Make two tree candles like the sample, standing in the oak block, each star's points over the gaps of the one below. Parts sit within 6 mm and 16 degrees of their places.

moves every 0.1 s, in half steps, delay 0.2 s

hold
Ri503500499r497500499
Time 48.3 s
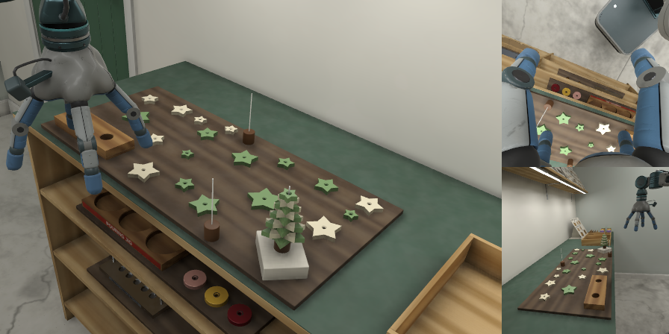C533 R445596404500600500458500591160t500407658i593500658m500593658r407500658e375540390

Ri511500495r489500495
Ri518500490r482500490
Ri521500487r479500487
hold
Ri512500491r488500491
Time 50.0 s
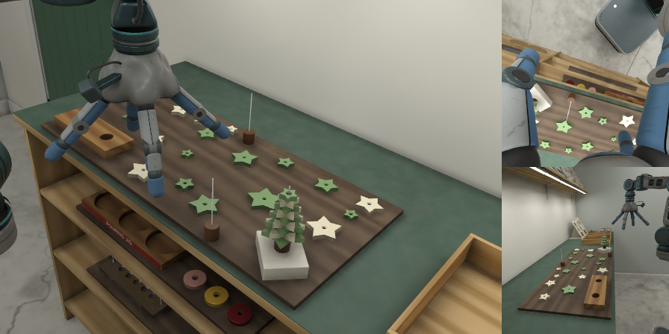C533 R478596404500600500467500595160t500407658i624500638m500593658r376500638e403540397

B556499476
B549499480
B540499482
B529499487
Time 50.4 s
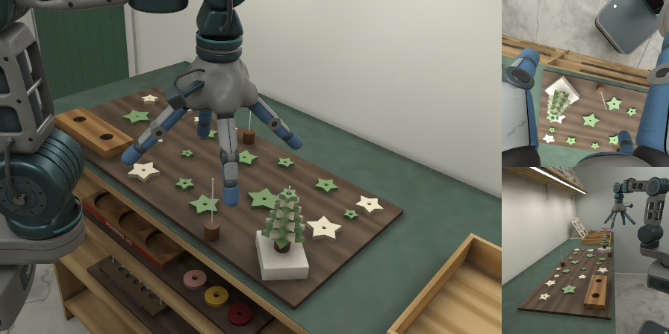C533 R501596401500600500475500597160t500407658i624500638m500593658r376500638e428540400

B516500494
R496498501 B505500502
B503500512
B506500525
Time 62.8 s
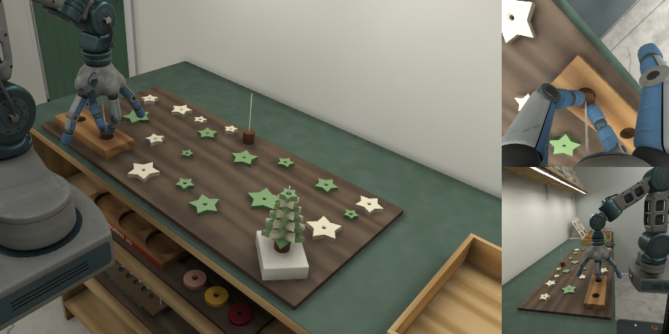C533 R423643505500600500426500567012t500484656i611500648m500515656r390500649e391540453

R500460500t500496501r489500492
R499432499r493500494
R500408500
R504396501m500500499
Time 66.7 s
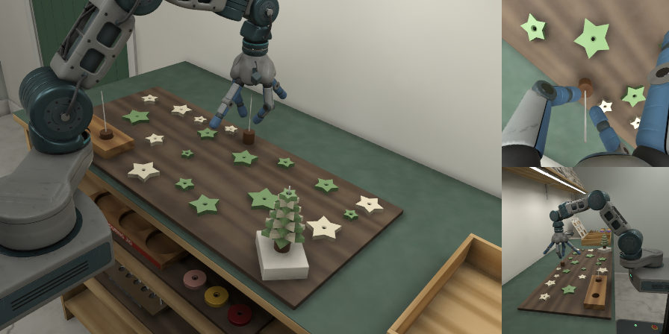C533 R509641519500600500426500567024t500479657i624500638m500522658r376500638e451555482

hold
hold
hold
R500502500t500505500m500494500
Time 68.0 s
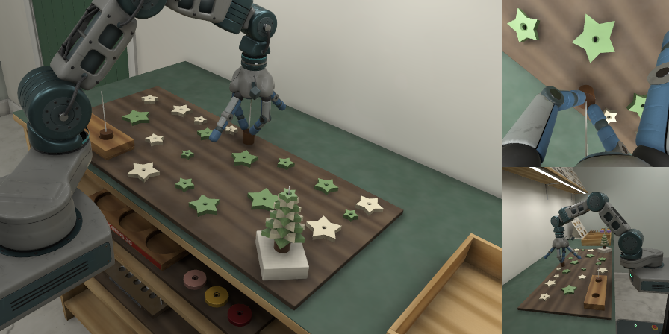C533 R509644519500600500426500568010t500489658i624500638m500518657r376500638e451556482

R492490503t500515491i494500505m500478488r506500506
R482474502t500516490i493500506m500476486r507500506
R455458502i493500506r508500506
R427450504i493500505r507500505
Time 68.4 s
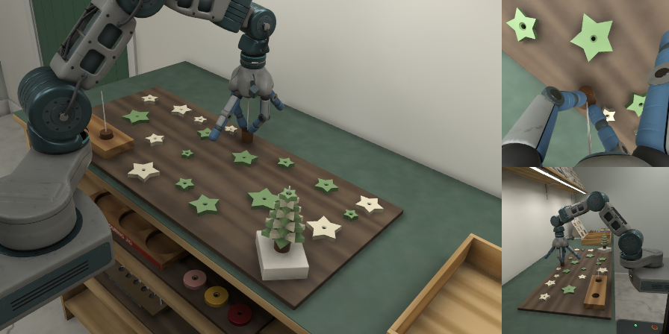C533 R507642519500600500426500567010t500489657i619500642m500518657r381500642e449555482

R410448507i493500505r507500505
R405448506i493500505r507500505
R405446503i493500505r507500505
R404444505i493500505r507500504e422482478
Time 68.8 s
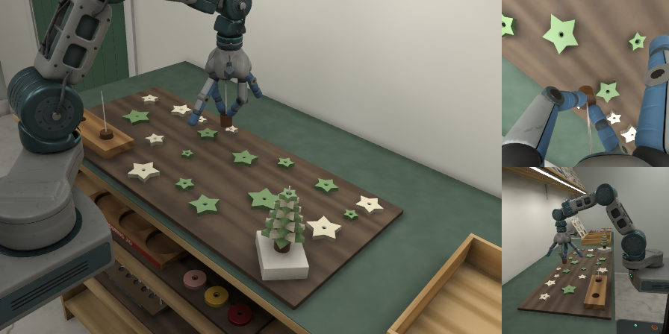C533 R487630520501600501426500567010t500489657i610500649m500518658r390500650e434547477

R405446506i496500502r505500503
R404446508i500500499r504500502
R403450506i503500498r504500502
R400456506i502500499
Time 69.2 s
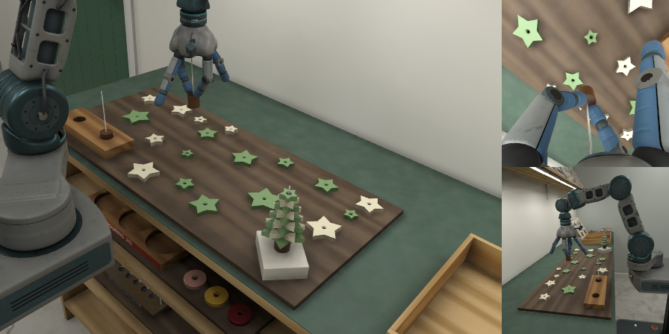C533 R469620521501600501426500568010t500489657i606500652m500518658r396500653e417543472

R397466506i496500502r504500502
R394476507i498500501
R393496508
R393514508i498500501r502500501
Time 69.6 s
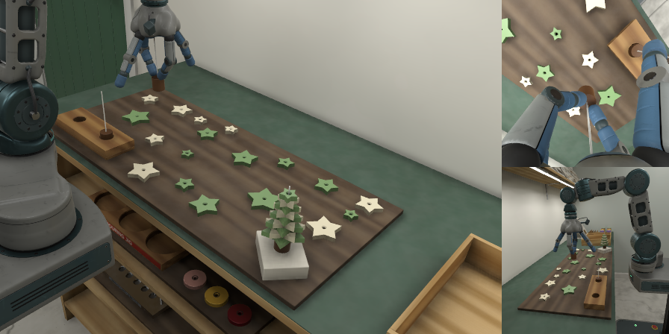C533 R447612523501600501426500568010t500489657i605500653m500518658r400500655e404541465

R398534508
R404546505
R407556505i497500501r501500500
R411562506
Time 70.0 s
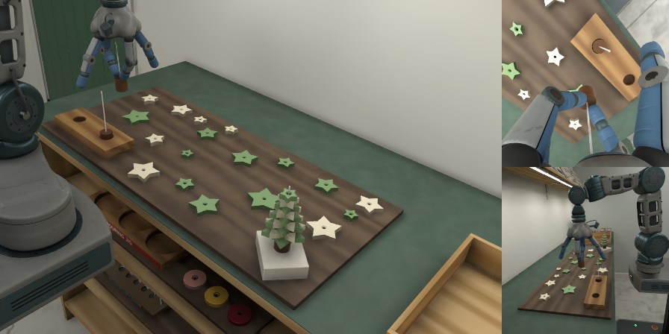C533 R425619524500600500426500568010t500489657i603500653m500518658r402500656e395540460

R417562506i497500501
R422558505i496500502e472506507
R438546503
R456532501
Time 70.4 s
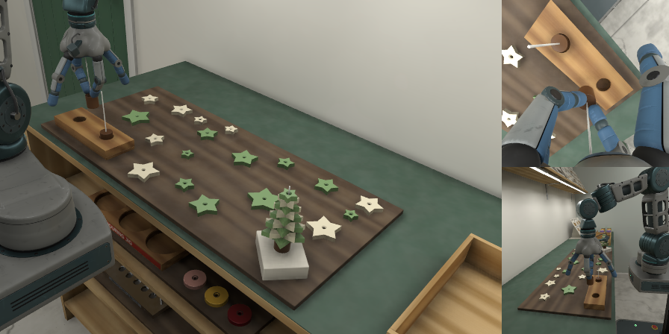C533 R405633526500600500426500568010t500489657i599500655m500518658r403500656e389541460

R480516501
R494504500
hold
hold
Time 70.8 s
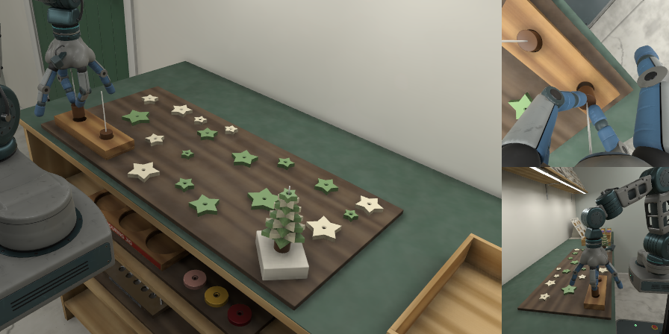C533 R401636526500600500426500568010t500489657i597500656m500518658r403500656e387542461

R503506497
R504512496
R504516496
R503520497
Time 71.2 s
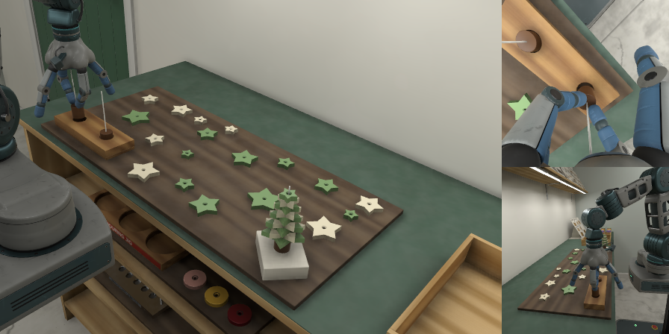C533 R401638525500600500426500567010t500489657i597500656m500518658r403500656e387542461

R500520500
R500520500
hold
R500504500
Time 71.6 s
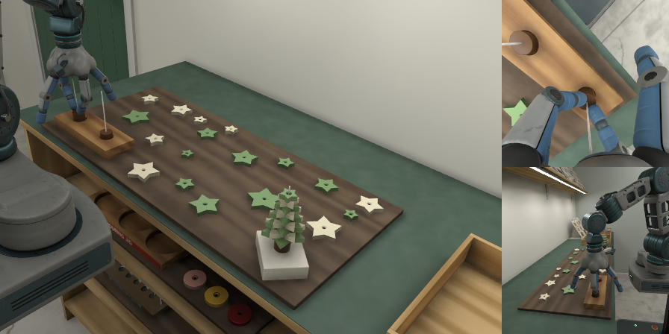C533 R401642525500600500426500568010t500489657i597500656m500518658r403500656e387542463

hold
hold
R500500500t500512492i503500499m500478487r498500499
R500502500t500499497i513500493m500492494r488500494
Rt500485500i521500487m500508499r482500489
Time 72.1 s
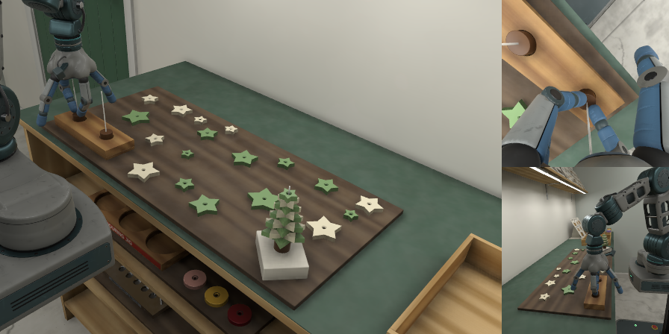C533 R401642525500600500426500568010t500489657i598500656m500518658r402500656e388542463

R503498500t500481501i518500488m500514500r481500488
R507486501500504500500t500482502i512500491m500516502r485500489
R513474506500508500500t500491501i508500493r489500491
R532462515500520500500i506500495m500504501
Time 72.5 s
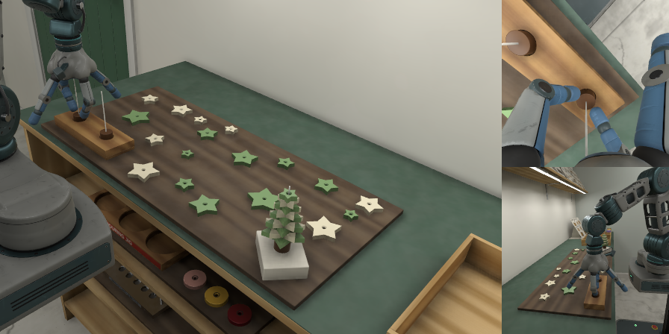C533 R402641525500600500427500568038t500471657i618500643m500528657r382500643e388542463

R549454523500530500500
R559448527499536501500
R560448530499536501500t500501500
R558450528500538500500m500499500
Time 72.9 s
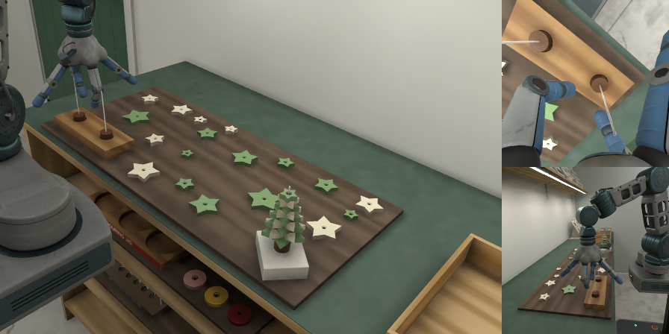C533 R411632530500600500442500581045t500468658i623500639m500532658r376500638e391542465

R555456526500538500500
R555458526500534500500
R560464530500532500500
R565488532500534500500
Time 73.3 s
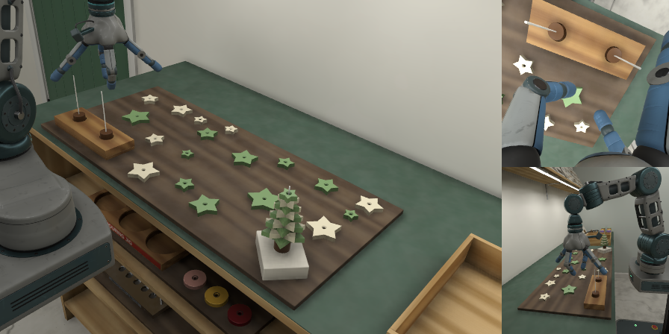C533 R423622535500600500466500594044t500469658i624500639m500532658r376500638e397543469

R568518532500534500500
R549560523500524500500
R526592513501512499500e516522533
R507604504501504499500e507522528
